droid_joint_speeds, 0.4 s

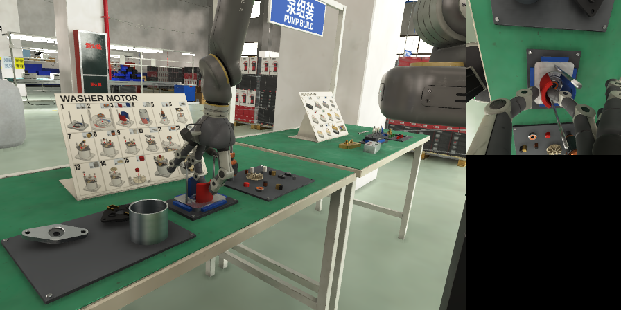R joints -15 46 -15 119 37 16 -19, 530 8 62, 9 -2 -100, 94 -33 9, 15, tips 0 -20 176, 30 117 163, 0 18 178, -30 120 161. Torso joints 879. Base. Camera 184 688 328, 37 -90 -24, -92 -39 5

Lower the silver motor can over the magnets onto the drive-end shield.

[-0.09, -0.11, -0.10, 0.04, -0.08, 0.11, 0.03, 0.90, 0.000, -0.005, 0.000, 0.000, 0.005, -0.004, 0.000, 0.005, 0.000, 0.000, 0.003, -0.001, 0.000, 0.000, 0.000, 0.000]
